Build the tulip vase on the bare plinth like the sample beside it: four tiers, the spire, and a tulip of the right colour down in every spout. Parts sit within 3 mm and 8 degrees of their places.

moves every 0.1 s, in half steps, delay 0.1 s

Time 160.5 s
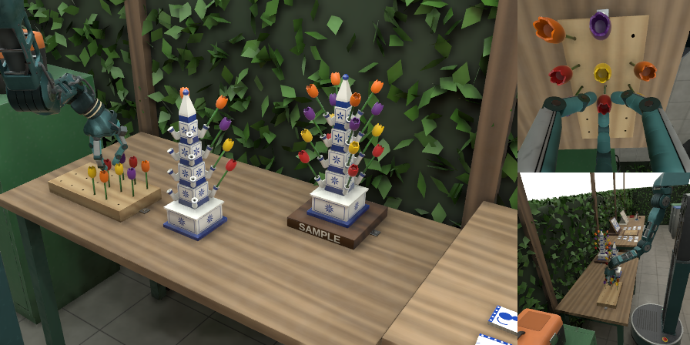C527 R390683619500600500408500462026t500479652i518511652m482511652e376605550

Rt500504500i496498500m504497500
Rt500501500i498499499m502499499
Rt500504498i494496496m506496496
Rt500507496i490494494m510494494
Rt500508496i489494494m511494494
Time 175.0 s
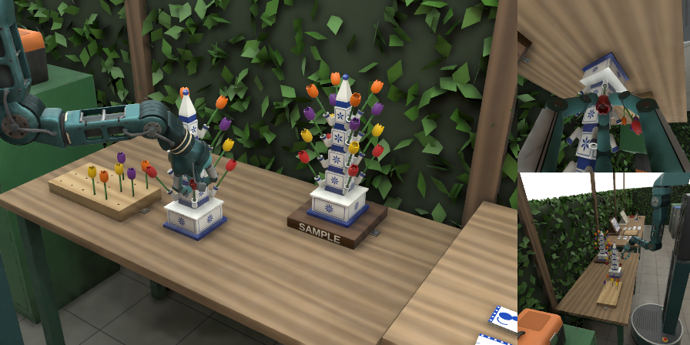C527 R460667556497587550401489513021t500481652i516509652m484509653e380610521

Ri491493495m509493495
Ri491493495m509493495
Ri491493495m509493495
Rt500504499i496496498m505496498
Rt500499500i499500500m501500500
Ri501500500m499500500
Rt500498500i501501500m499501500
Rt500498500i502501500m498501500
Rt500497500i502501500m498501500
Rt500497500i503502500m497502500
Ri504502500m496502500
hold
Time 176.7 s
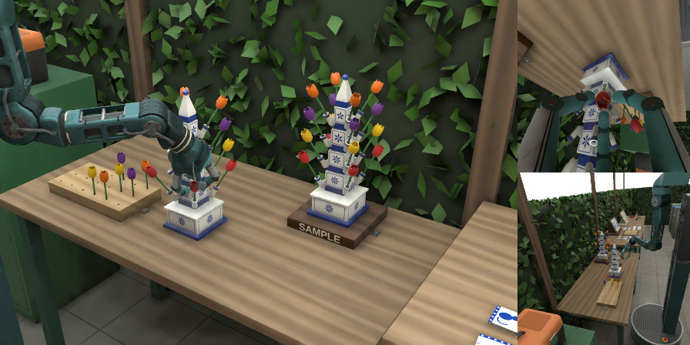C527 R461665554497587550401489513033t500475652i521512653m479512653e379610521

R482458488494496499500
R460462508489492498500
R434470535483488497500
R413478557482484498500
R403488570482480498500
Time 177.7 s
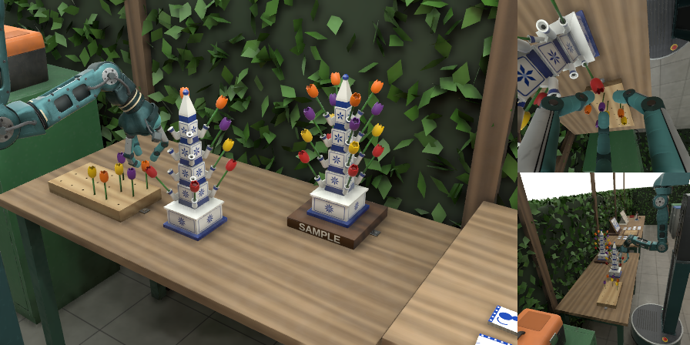C527 R425658576493597523401495488033t500475652i521512653m478513653e368609512

R426538601484476494500
R430540603484478494500
R435542600486478493500
R440544594484480491500
R452546576487484492500
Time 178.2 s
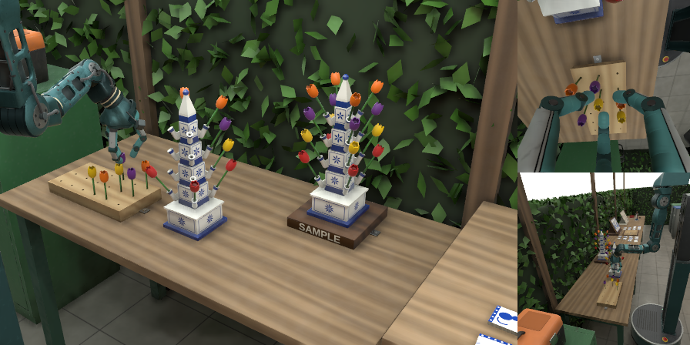C527 R407669602496600506405498468034t500475652i521512653m478513653e378610526

R468546553492490496500
R485548527496494498500
R494544509
R500536500
R502522499
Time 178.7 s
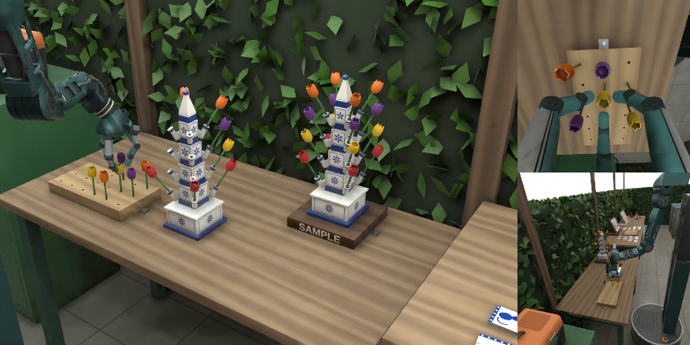C527 R400681612500600499408500462034t500475652i521512653m478513653e378608542

R502510499
R500504500
hold
hold
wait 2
Rt500504501i496497500m505497500
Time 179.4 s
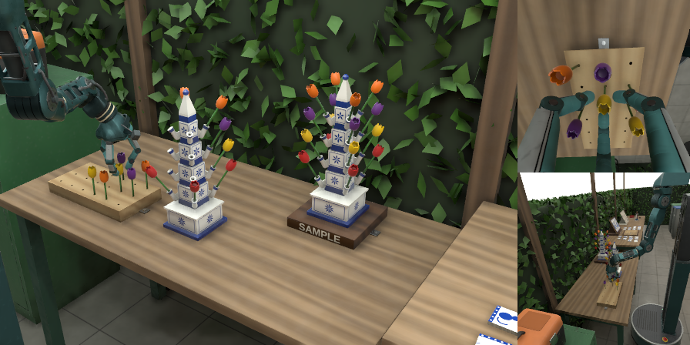C527 R401683612500600500408500462034t500475652i521512653m478513653e379607542

hold
Rt500505500i496497500m505497500
Rt500506500i495497500m505497500
Rt500506500i495497500m505497500
Rt500501499i499499499m502499499
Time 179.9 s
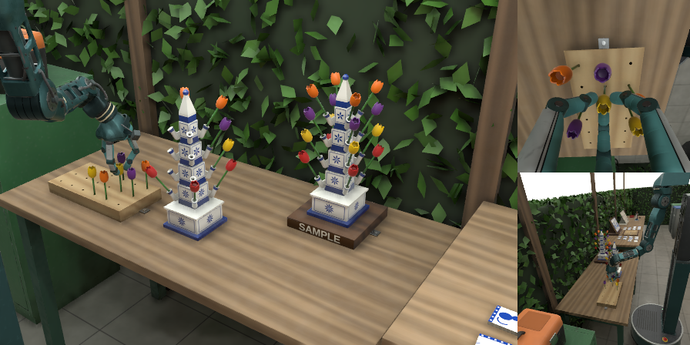C527 R401683612500600500408500462022t500481653i517510653m484509653e379607542

Rt500503498i495497497m506497497
Rt500507496i491495495m510494494
Rt500510496i488493494m512493494
Rt500509496
R500494500
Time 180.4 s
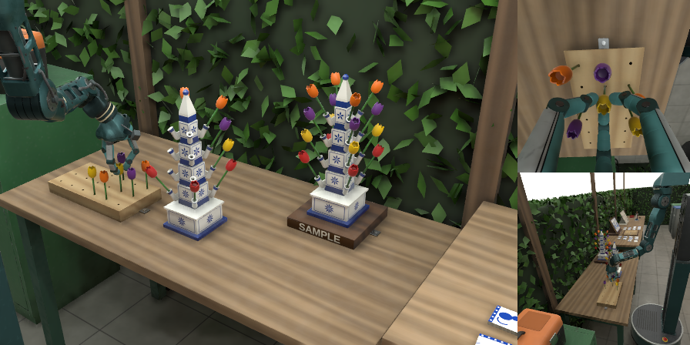C527 R401683612500600500408500462019t500482652i516509652m485509652e379607542

R500482500
R499464498
R499444498
R500434483501506497500
R503434457503516493500
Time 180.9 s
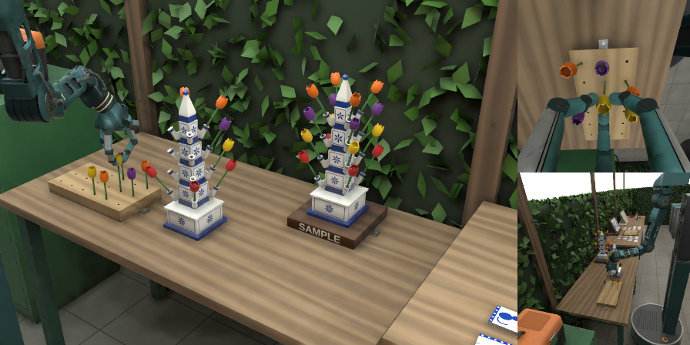C527 R401674612500600500407500462019t500482652i516509652m485509652e378608540

R512434432505526487500
R529430415507534478500
R547428413511540471500
R559432424515542466500
R563438440520544465500
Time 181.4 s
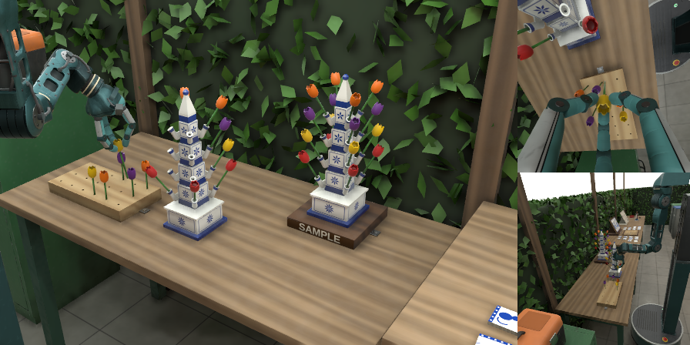C527 R408655593519598506402519490019t500482652i516509652m485509652e377610524

R564448455523546465500
R556456458520544469500
R542462455516540474500
R530472455513532479500
R525486462510522486500
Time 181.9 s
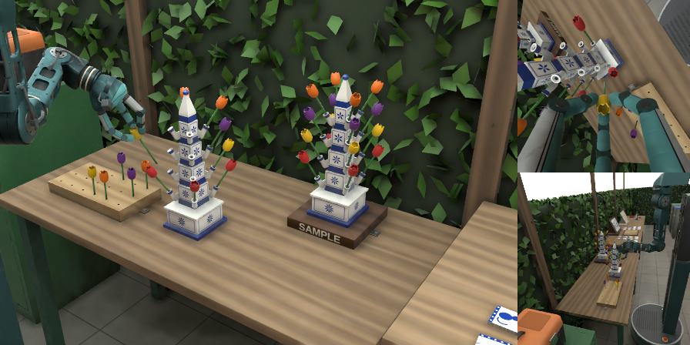C527 R423642580547588510415542532019t500482652i516509652m485509652e376610515

R518496473506514491500
R511504488
R506508498499502498500
hold
hold
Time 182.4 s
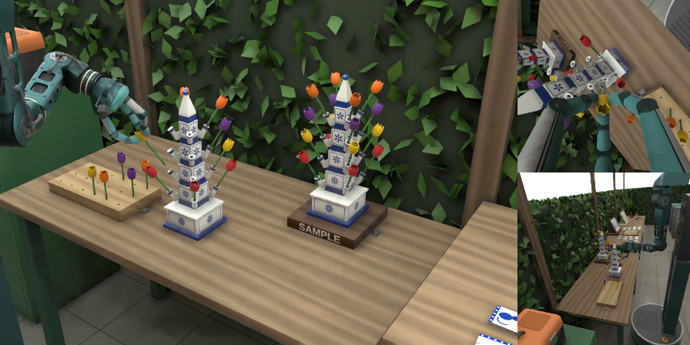C527 R427642575553584509421546540019t500482652i516509652m485509652e376610512

R500500500
hold
hold
R505510504
R511518505498500501500
R515526504
